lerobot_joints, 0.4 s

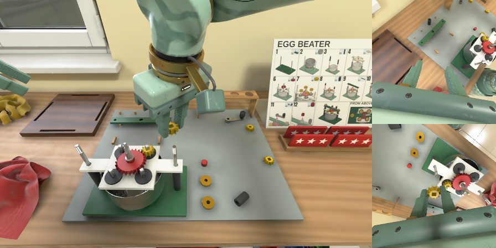R joints 141 11 -106 102 -84 83 17, 438 28 1055, 13 11 -99, -68 74 -1, 27. L joints 97 70 -58 89 146 -108 -3, 540 366 1089, 30 -53 -80, -87 -48 0, 50. Torso joints 239. Base. Head 0 42. Camera 193 0 1280, 74 0 -67, 0 -100 0
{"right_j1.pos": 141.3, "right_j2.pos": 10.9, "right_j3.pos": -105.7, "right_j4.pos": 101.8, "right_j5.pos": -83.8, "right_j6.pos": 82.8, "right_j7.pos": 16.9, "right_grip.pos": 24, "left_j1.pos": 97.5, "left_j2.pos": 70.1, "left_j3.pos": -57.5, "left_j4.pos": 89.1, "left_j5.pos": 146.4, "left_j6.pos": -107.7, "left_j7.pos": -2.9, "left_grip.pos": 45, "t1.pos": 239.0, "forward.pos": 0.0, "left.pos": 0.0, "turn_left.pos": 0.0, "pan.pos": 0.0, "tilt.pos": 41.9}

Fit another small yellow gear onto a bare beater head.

{"right_j1.pos": 139.8, "right_j2.pos": 4.2, "right_j3.pos": -101.4, "right_j4.pos": 107.1, "right_j5.pos": -84.6, "right_j6.pos": 78.3, "right_j7.pos": 24.2, "right_grip.pos": 15, "left_j1.pos": 97.5, "left_j2.pos": 70.0, "left_j3.pos": -57.6, "left_j4.pos": 89.0, "left_j5.pos": 146.3, "left_j6.pos": -107.7, "left_j7.pos": -2.9, "left_grip.pos": 45, "t1.pos": 239.0, "forward.pos": 0.0, "left.pos": 0.1, "turn_left.pos": 0.0, "pan.pos": 0.1, "tilt.pos": 41.9}
